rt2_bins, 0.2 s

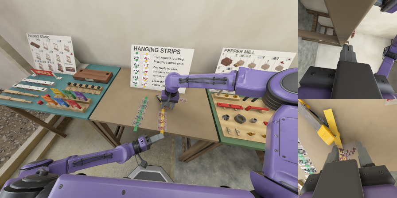R 505 -87 792, 0 0 -100, -6 -100 0, 49. L 323 -48 762, 44 -90 0, 0 1 100, 2. Base. Camera 127 5 1306, 64 4 -76, 7 -100 0

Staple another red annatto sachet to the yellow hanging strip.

0 129 135 122 128 128 128 123 128 128 128 128 128 128 255 128 128 128
